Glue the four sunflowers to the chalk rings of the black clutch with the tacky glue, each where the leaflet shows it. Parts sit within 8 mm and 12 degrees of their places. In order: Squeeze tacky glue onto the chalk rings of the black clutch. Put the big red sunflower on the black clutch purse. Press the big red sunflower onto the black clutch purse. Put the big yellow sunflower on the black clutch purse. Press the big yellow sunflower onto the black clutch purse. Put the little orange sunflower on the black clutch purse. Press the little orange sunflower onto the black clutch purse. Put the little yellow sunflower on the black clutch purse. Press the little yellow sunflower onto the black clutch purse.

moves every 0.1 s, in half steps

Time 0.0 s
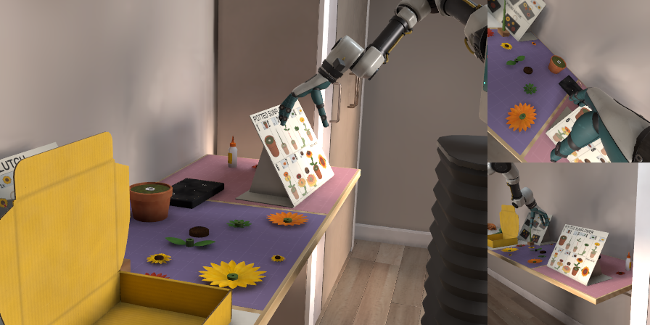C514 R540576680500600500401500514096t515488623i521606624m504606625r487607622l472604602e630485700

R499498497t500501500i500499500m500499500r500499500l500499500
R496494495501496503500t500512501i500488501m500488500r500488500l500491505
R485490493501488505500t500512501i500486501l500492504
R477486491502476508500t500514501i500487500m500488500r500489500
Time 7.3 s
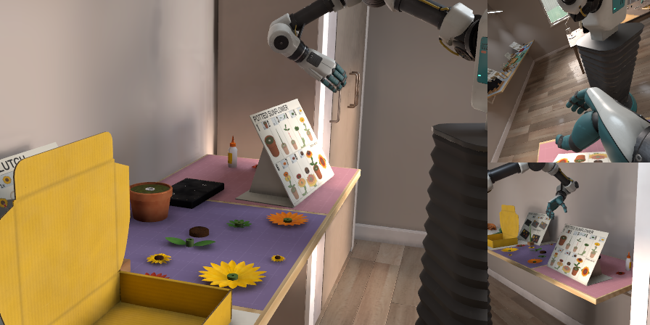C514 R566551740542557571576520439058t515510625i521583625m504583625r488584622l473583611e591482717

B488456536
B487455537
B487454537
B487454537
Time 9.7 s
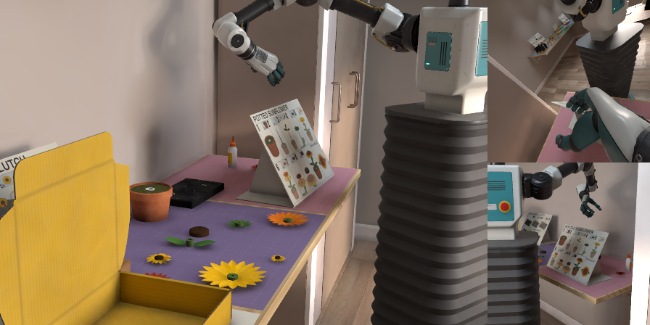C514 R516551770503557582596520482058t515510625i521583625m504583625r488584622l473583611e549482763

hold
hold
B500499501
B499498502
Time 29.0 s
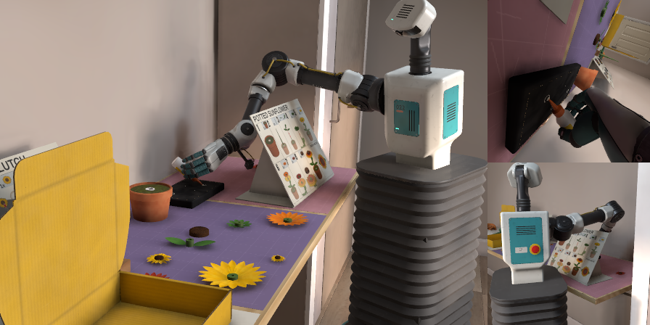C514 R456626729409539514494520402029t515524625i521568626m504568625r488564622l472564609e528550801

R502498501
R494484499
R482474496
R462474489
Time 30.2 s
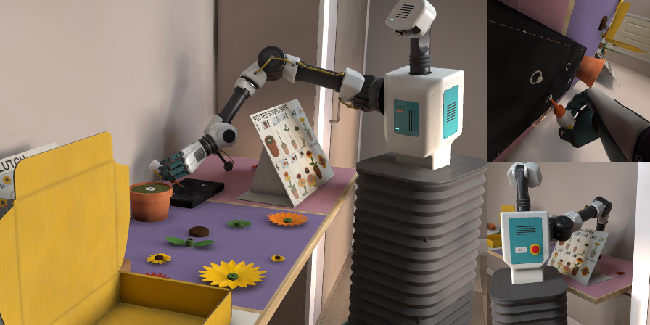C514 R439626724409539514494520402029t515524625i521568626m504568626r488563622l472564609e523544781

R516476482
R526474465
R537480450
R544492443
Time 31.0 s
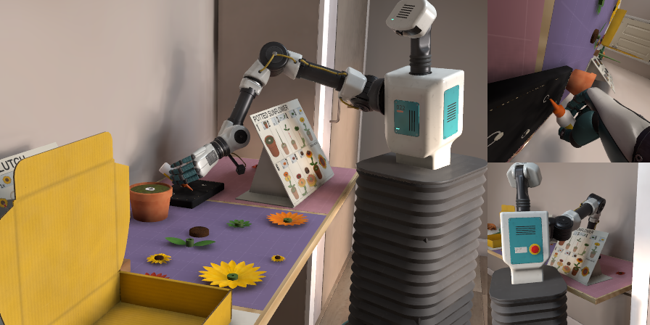C514 R449625710409539514493520402029t515524625i521568626m504568626r488563622l472564609e523540771

R500498500
R494484499t499514496i500492498m501494498r500498499
R484474492
R464472483
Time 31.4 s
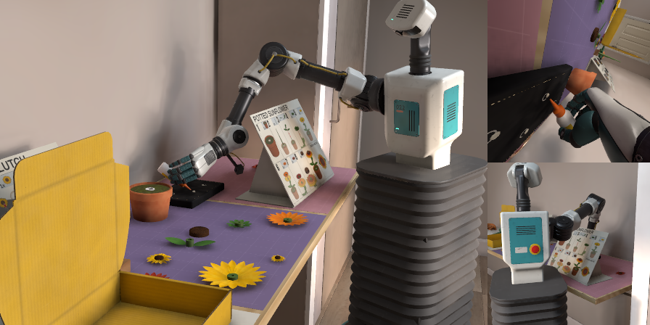C514 R447624710409539514494520402029t515524624i521568625m504568625r488563621l472564609e523540770

R447480475
R440496472
R443508474
R467514485
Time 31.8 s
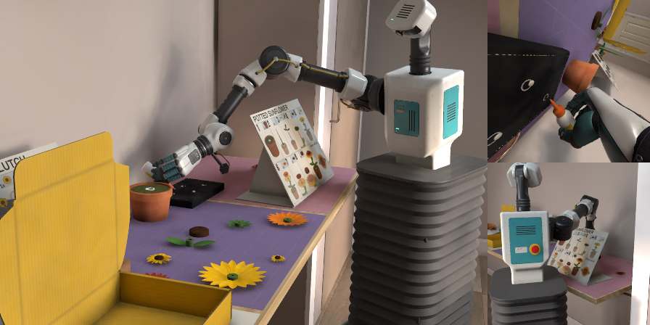C514 R434623704409539514494520402029t515524624i521567625m505568625r488563621l472564609e522542759

R491512495
R504506500
hold
R504486500
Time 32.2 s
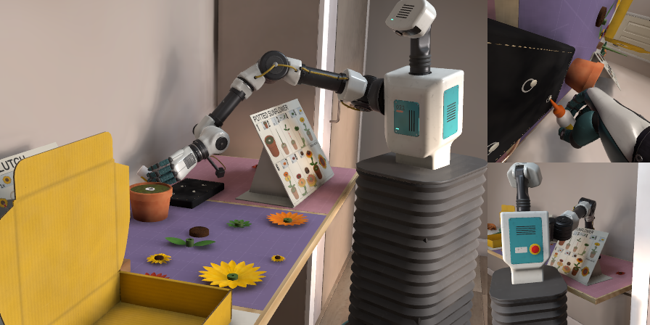C514 R433626703409539514494519402029t515524624i521567625m505568625r488563621l472564609e521545757

R504474500
R504460500
R504456500
R504462500
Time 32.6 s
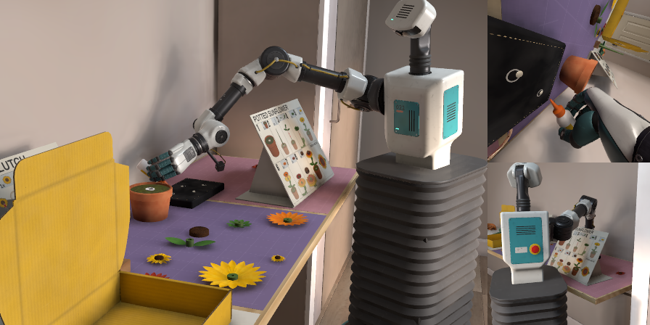C514 R432620703409539514494519402029t515524624i521567625m505568625r488563621l472564609e522541759

R507476500
R505486499
hold
Rm500495498r500499500
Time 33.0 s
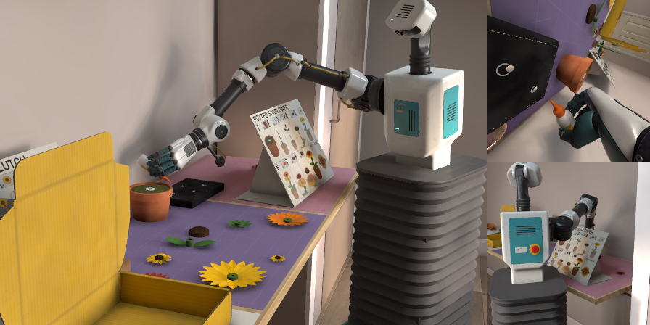C514 R432617703409539514494520402029t515524624i521567625m505568625r488563621l472564609e523539760

hold
hold
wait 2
R507494500
hold
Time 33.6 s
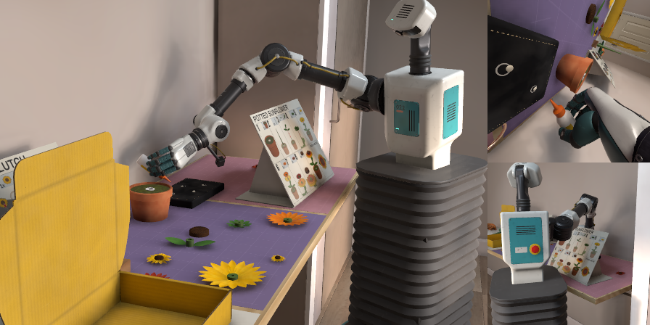C514 R433617703409539514494520402029t515524624i521567625m504568625r488563622l472564609e523539760

hold
hold
R510494511508500495500
R514492523515498491500
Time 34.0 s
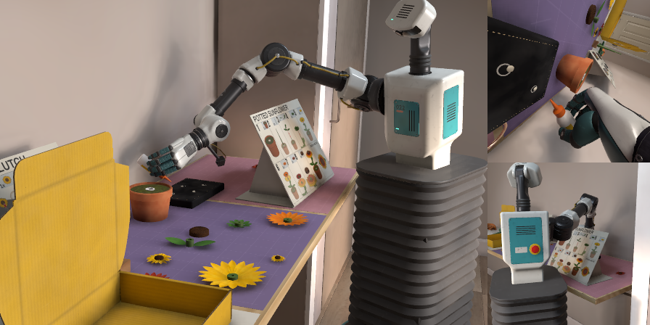C514 R433617704409540514494521403029t515524624i521567625m504568625r488563622l472564609e523539761

R520488536523496486500
R524486545528494482500t501514497
R531484549531492479500
R536482552532492478500
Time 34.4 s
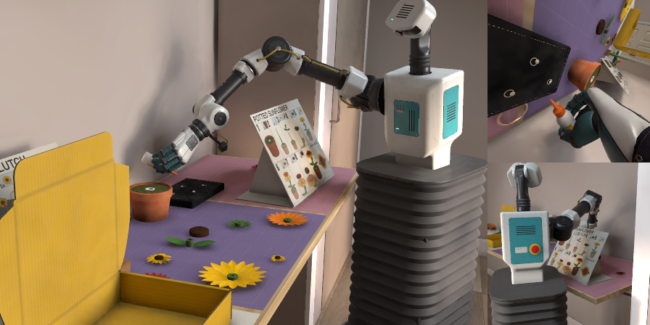C514 R436616713414547518502540408029t515524624i521568625m504568625r488563622l472564609e524534767

R539480555532492478500
R540480557532494478500
R542480558531492477500
R542478561531492477500
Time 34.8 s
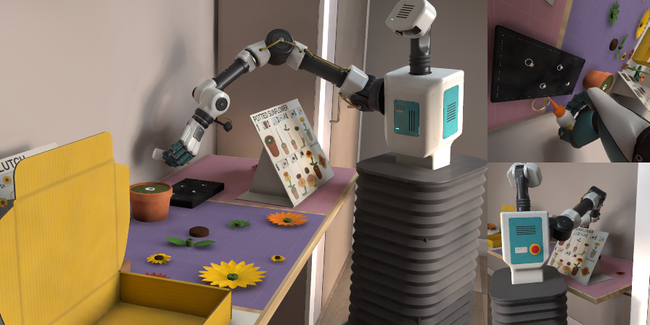C514 R444613725420555525515558420029t516524624i521568625m504568625r488563622l472564609e527529775

R543474564530492478500
R545472568531492477500
R547470569531492477500
R550470568531492477500
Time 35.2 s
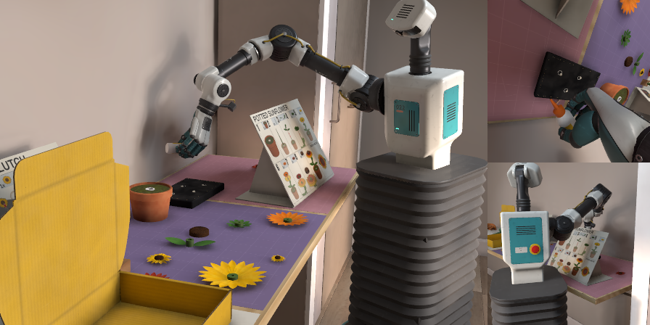C514 R452608739427561532530570435029t516524624i521568625m504568625r488563622l472564609e530527784

R552468569532494475500
R551466571530494474500
R552462569530494474500
R555460571528494473500
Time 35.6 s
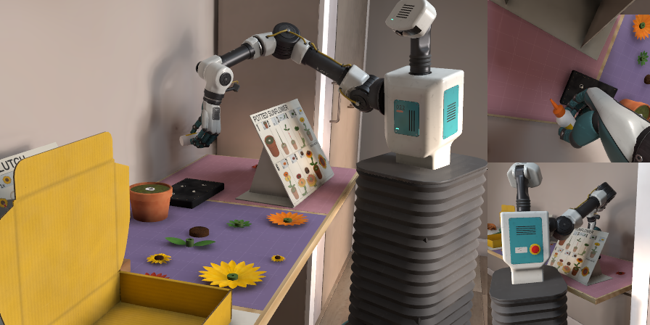C514 R462602754436565542546576453029t516524624i521568625m504568625r488563622l472564609e534525791

R557458572528494473500
R557456572528494473500
R556452569528494473500
R557452568527496472500
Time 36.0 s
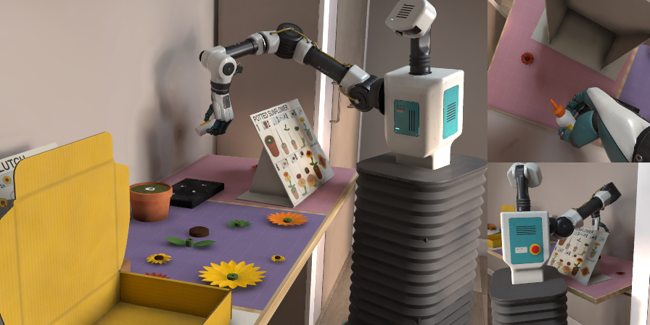C514 R473594769446566552562573471029t516524624i521568625m504568625r488563622l472564609e537526799

R555458564527496472500
R550470561528494473500
R534498551528492473500
R520526545528490473500
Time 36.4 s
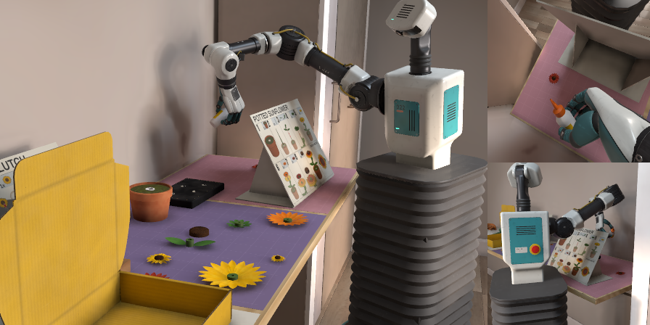C514 R482589783455565562576564488029t516524624i521568625m504568625r488563622l472564609e538528804

R509546538527488475500
R508554537527486475500
R509554538527484475500
R511552540525484475500
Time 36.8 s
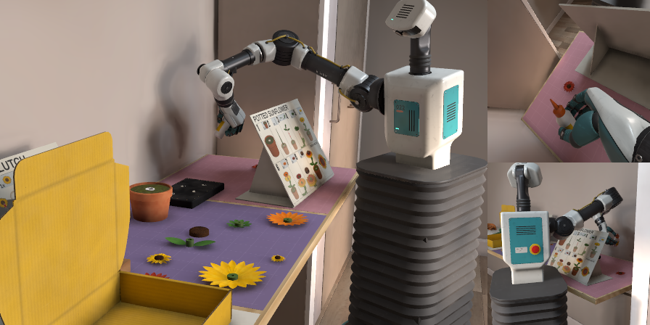C514 R484600791460559570587549508029t516524624i521568625m504568625r488563622l472564609e533532799

R513550541525486475500
R513548543523486474500
R515546544524486472500
R517542545524488472500
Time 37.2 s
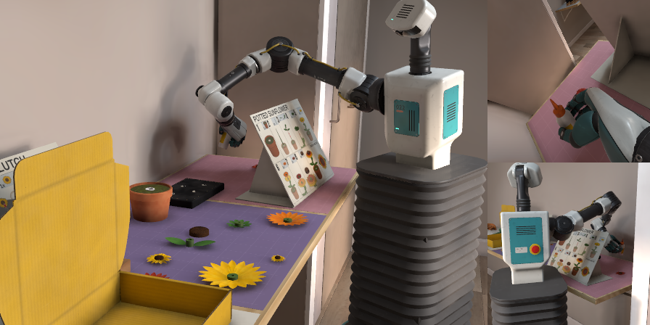C514 R486611800463554576592530524029t515524624i521568625m504568625r488563622l472564609e529538796

R520540545524488472500
R520536545521488473500
R517530541517490475500
R515522533514492481500
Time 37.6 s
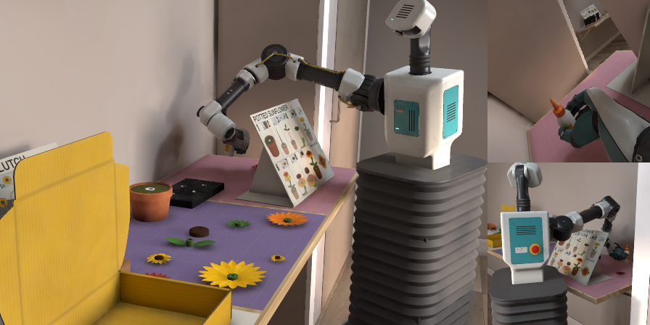C514 R489619810466548581593507535029t515524624i521568625m504568625r488563622l472564609e526544793

R514514523511494486500
R511506516508496491500
R506500509503500495500
hold
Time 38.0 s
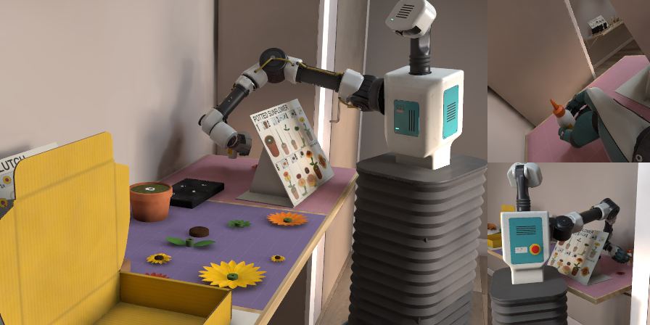C514 R490622814468546583593498538029t515524624i521568625m504568625r488563622l472564609e525547793

R503496499500500500500
hold
hold
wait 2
R501496498
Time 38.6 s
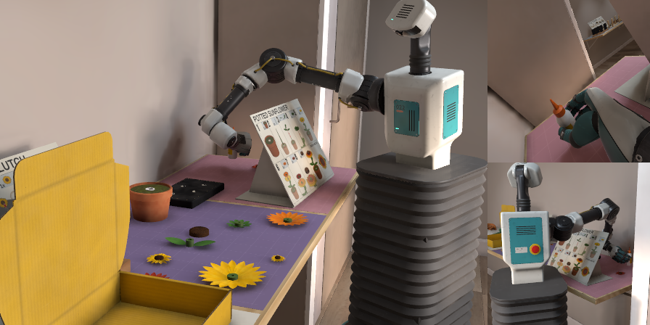C514 R490622814468546583593498538029t515524624i521568625m504568625r488563622l472564609e525547792

hold
hold
hold
R503514502
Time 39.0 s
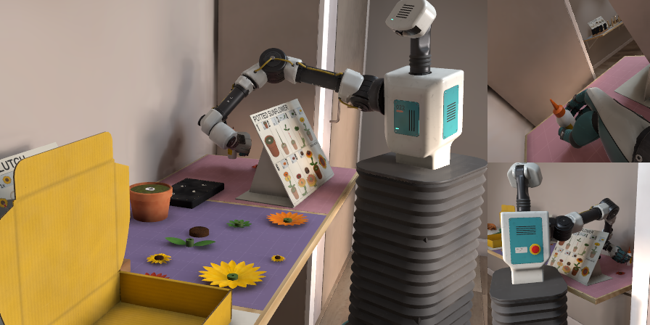C514 R490622814468546583593498538029t516524624i521568625m504568625r488563622l472564609e525547792

R503530502502500501500
R502534501
R503526499
R504518500
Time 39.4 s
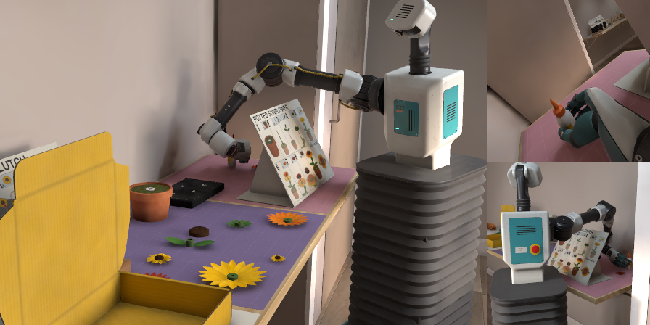C514 R490629814468544583593497537029t515524624i521568625m504568625r488563622l472564609e523550786

R504508500
R503502499
Rt499510498i500494498m500496498r500499500
Rt500504499i500498499m500499499
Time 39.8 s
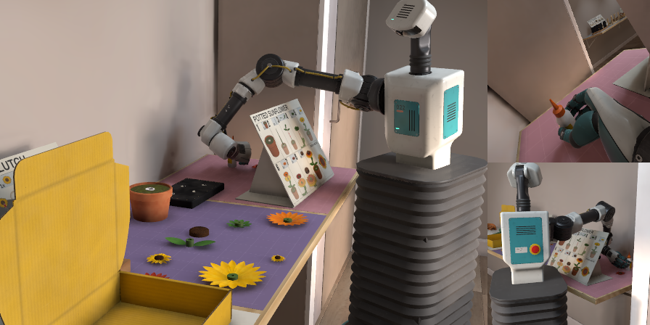C514 R490630814467545583593498538029t516524624i521567625m504568625r488563622l472564609e522550785

Rt500499500i500501500m500501500r500501500l500501500
Rt500497500i500503500m500503500r500504500l500504500
Rt500495500i500505500m500505500r500505500l500506500
Rt499492500i500509500m500508500r500511500l500513500
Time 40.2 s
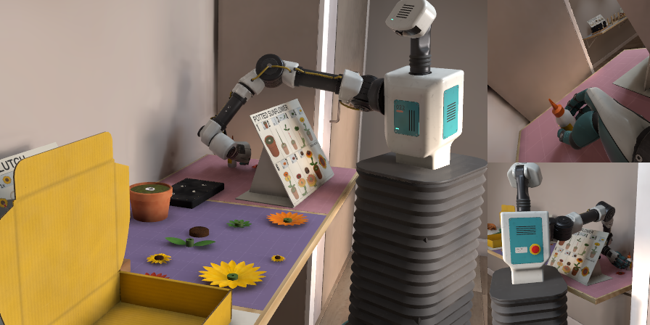C514 R490630814467545583593498538038t516520624i521572625m504572625r488568622l472569609e522551785

Rt499495500i500507500r500511500
Rl500508500
hold
Rt500501500
Ri500499500
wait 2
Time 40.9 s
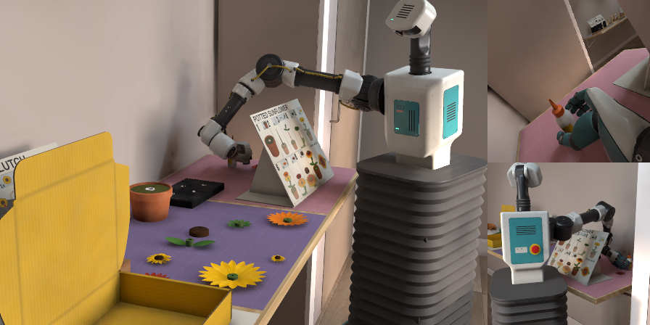C514 R490630814467545583593498538046t515517624i521577625m504577625r488578622l472580609e522550785

R506490494t500492500i500508500m500508500r500509500l501506501
R507486488
R511476474t500493500r500506500
R514468462l500503499
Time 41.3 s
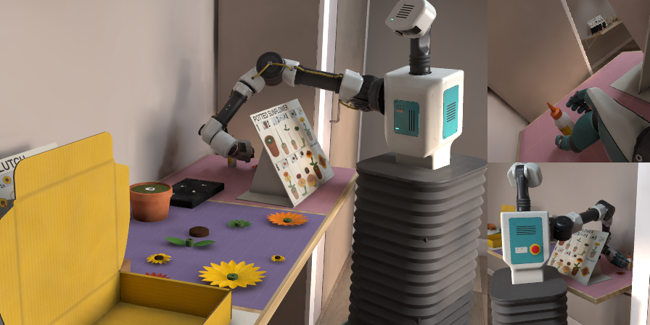C514 R491627810467545583593498538061t515509624i521585625m504585625r488586622l473586610e522549785

R515454446494500494500
R510448438487500490500
R498456450479500485500
R483472471474498482500
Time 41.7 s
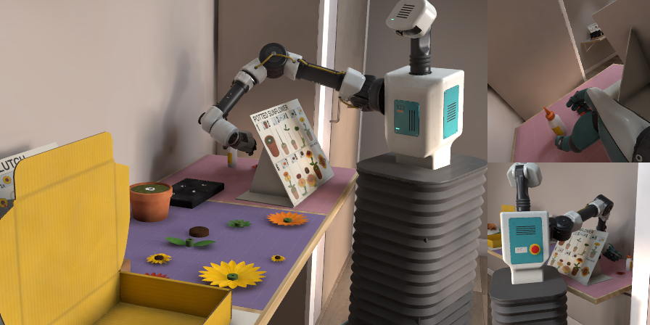C514 R492619799471556578592494539062t515508624i521585625m504585625r488586622l472588609e524542783

R475480483469496478500
R473480486469494478500
R474478484469492481500
R475478483468492483500
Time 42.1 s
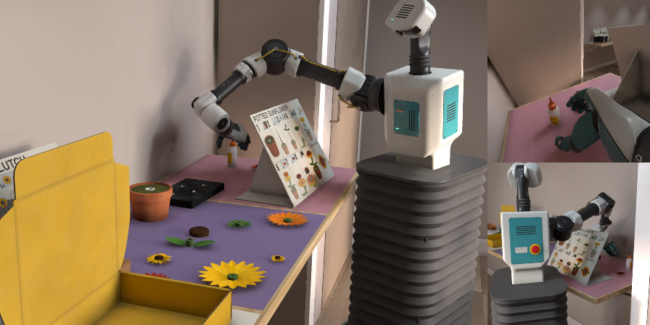C514 R486617795478576561589489545062t515508624i521585625m504585625r488586622l472588609e526539786

R475476483468490483500
R475476483467488485500
R477474484469486486500
R479474485470486488500
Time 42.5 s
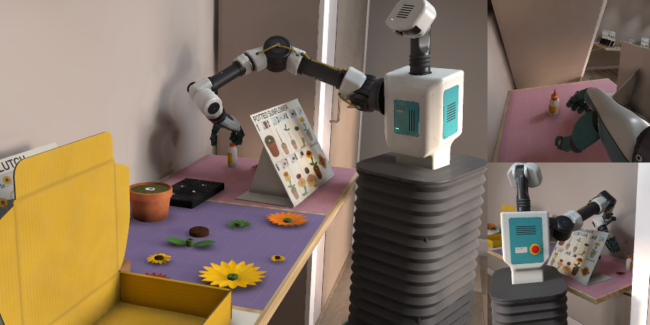C514 R481613790483590541583491555062t515508624i521585625m504585625r488586622l472588609e527536788

R482476487475488492500
R487480490481492493500
R496488495490494496500
hold
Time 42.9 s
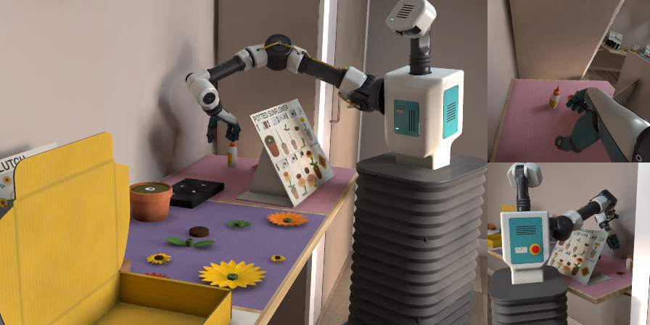C514 R478610788485595529580494560062t515508624i521585625m504585625r488586622l472588609e528535790

hold
hold
hold
B502502496
B506509485
